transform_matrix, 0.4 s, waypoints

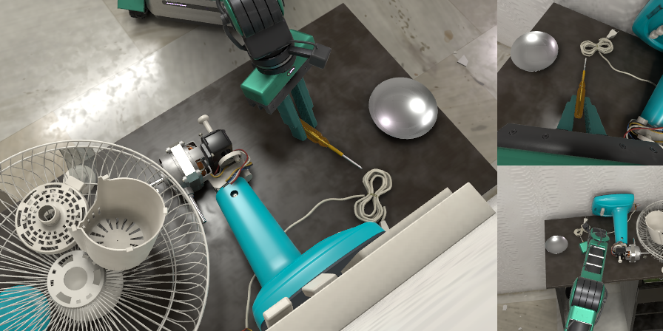R 995 393 16, 19 36 -91, 88 -47 0, 20. Camera 1404 372 901, -34 -6 -94, -17 98 0
matrix: 0.426 0.884 0.192 0.995 0.807 -0.467 0.362 0.393 0.409 0.001 -0.912 0.016; gripper: 0.020

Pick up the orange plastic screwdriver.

matrix: 0.425 0.884 0.193 0.993 0.807 -0.467 0.361 0.387 0.409 0.003 -0.912 0.038; gripper: 0.000
